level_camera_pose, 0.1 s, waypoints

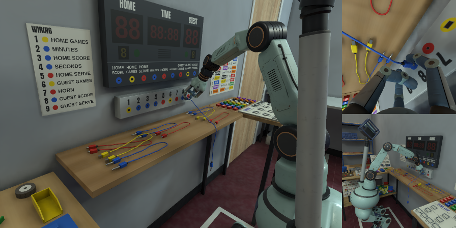R 128 273 1129, -36 87 33, -65 -49 58, 38, tips 0 28 102, 23 13 146, -23 13 146. Base. Camera 1262, 1 32 95, 100 -5 0
R532568532464587533435451558038t500500500i500500500m500500500 B500500500

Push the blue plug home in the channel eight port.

R532568532463587534435450557026t500501500i492496501m508495501
